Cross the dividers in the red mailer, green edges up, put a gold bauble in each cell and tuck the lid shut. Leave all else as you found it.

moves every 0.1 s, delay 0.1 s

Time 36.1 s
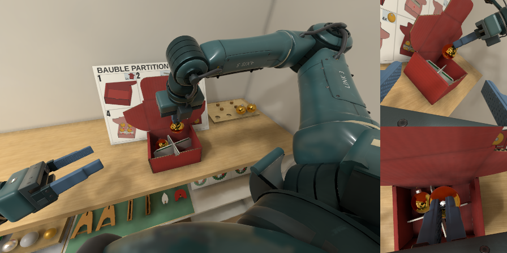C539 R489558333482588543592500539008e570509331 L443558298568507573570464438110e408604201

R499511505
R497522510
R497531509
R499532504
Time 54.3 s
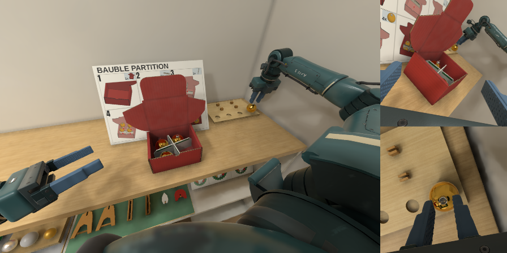C539 R582576395497597526599500513025e606536311 L443558298568507573570464438110e408603201

R499504501
hold
R500500500500500500482
hold
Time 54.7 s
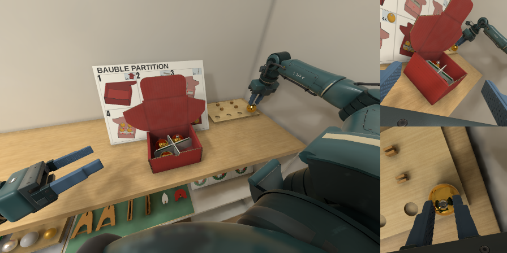C539 R582578396497597526599500513025e606536311 L443558298568507573570464438110e408603201

hold
hold
R500500500500500500497
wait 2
R498488497
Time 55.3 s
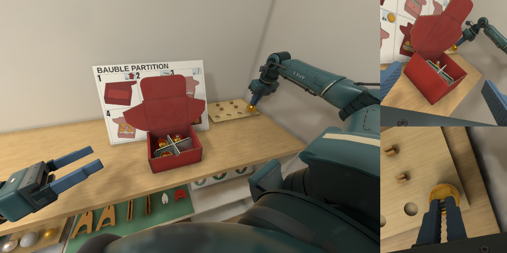C539 R582578396497597526599500513009e606536311 L443558298568507573570464438110e408603201

R496477491500499500500
R491470479501498500500
R486471467501497500500
R479474461501497500500
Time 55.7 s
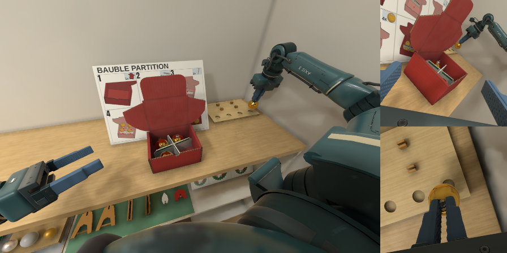C539 R580568390496596527599500515009e607536309 L443558298568507573570464438110e408603201

R473479460500497501500
R467487461500497501500
R464493463500497500500
R462497463500497500500
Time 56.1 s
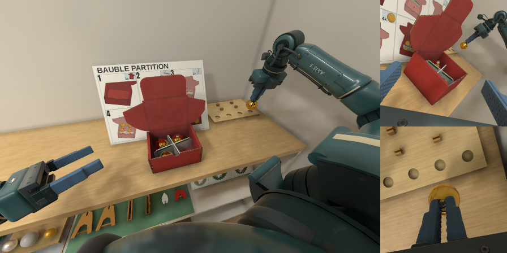C539 R568561374495596528598500519009e611538303 L443558298568507573570464438110e408603201

R461497463500497501500
R460497462499497501500
R460497463499497500500
R460498464500497500500
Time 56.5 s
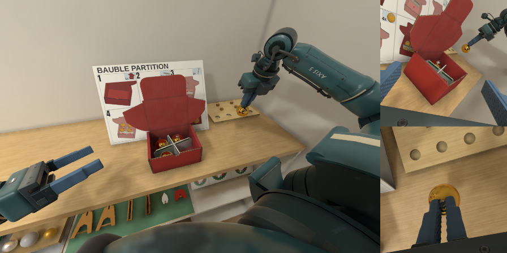C539 R552559358493596528597500523009e611538303 L443558298568507573570465438110e408603201

R460498464500497501500
R460497464500497501500
R458497465500497501500
R456498467500497500500e477482526
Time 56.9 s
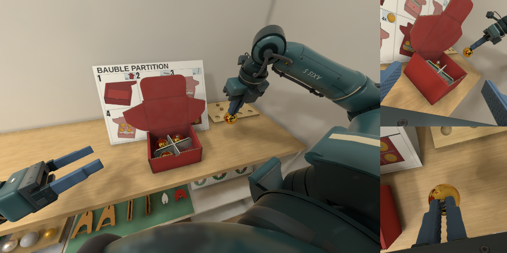C539 R536558343492595529596500527009e608535308 L443558298568507573570465438110e408603201

R455499470500496500500
R454499473501496501500
R452501475500495501500
R451501478501495501500
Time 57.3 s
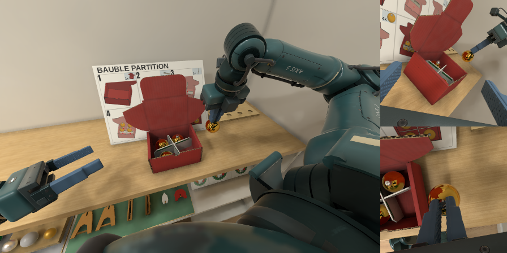C539 R517558331490595530595500532009e596527320 L443558298568507573570465438110e408603201

R452501480501495501500
R460501484500496501500e458479517
R470500488500497501500e468485511
R484499494
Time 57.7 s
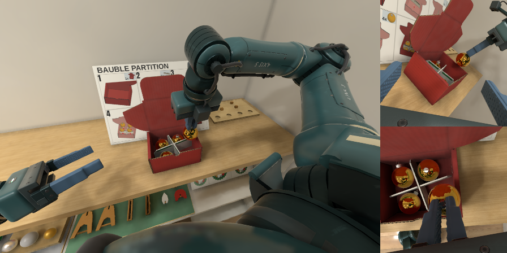C539 R499558324488595530592500538009e577518331 L443558298568507573570465438110e408604201

R495500498
R500500500
hold
hold
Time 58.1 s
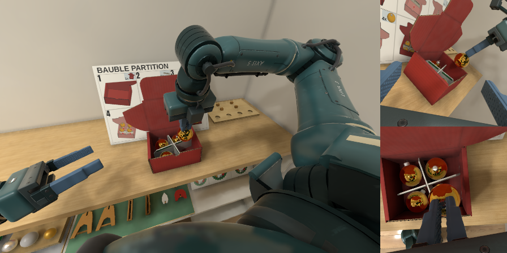C539 R496558323487595530592500539009e573516332 L443558298568507573570464438110e408603201

R499500501 B500500499
R497500502500499500500 B499501497
R496500502 B498501495
R495500502500498500500 B497501493
R493500503500498500500 B497502491
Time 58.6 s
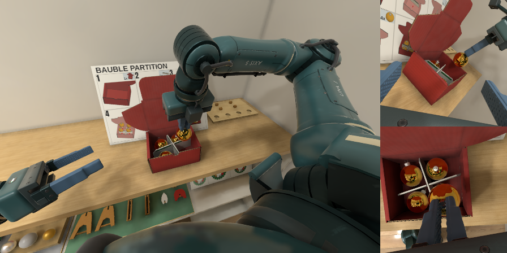C539 R495558323487595530592500540009e572516333 L443558298568507573570464438110e408603201

R492500504500498500500 B496503488
R490500504500497500500 B495503486
R489500505500497500500 B495503485
R488500506500497500500 B494503483
